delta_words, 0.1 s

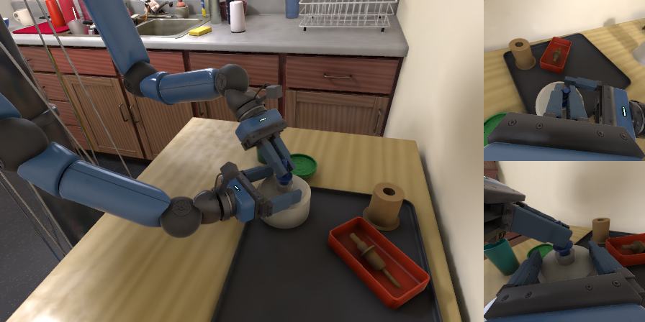R 58 421 476, 87 10 47, 48 0 -88, 90. L 64 383 478, 46 61 -65, -82 0 -57, 14. Base. Camera 512, -4 60 80, 100 6 0

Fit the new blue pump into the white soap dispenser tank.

R left 2 down 16 tipnear 1 tipleft 2 L right 3 down 14 near 2 tipaway 0 close 7 B500500500
